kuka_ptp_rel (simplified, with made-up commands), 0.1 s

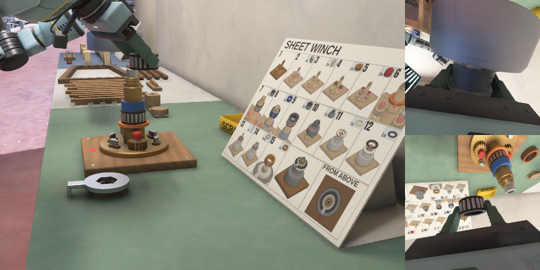R joints 137 42 -85 114 -111 72 -124, 589 -119 1030, 66 24 -71, -34 94 1, 55. L joints 98 56 -34 79 136 -79 -54, 581 301 1099, 19 -96 -21, 98 20 -1, 81. Torso joints 321. Base. Camera 459 -929 1110, 29 92 -27, 96 -29 1

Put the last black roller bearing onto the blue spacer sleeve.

R: PTP_REL {A1 0.24, A2 -3.21, A3 0.38, A4 -1.24, A5 -0.29, A6 0.30, A7 0.63}
R: GRIP(45.1)
L: GRIP(71.3)
